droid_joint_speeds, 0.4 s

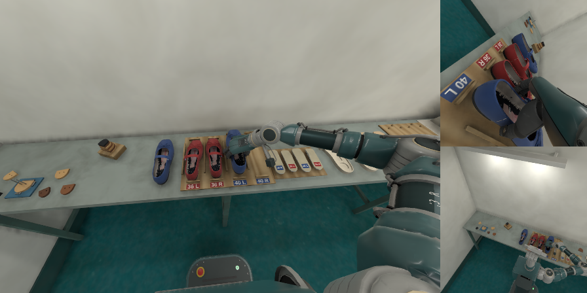R joints 81 57 -101 105 97 -35 -55, 520 -117 75, 31 -1 -95, 3 100 0, 60, tips 15 3 125, 24 78 125, 6 80 125, -10 43 56, -22 42 50. Torso joints 678. Base. Head -5 50. Camera 130 -11 615, 64 -5 -77, -9 -100 0

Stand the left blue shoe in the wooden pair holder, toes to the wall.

[-0.14, -0.04, 0.03, -0.13, 0.09, 0.09, -0.20, 0.52, 0.000, 0.000, 0.000, 0.000, 0.000, 0.000, 0.000, 0.000, 0.000, 0.000, 0.000, 0.000, 0.000, 0.000, 0.000, 0.000, 0.000, 0.000, 0.000, 0.00, 0.00]
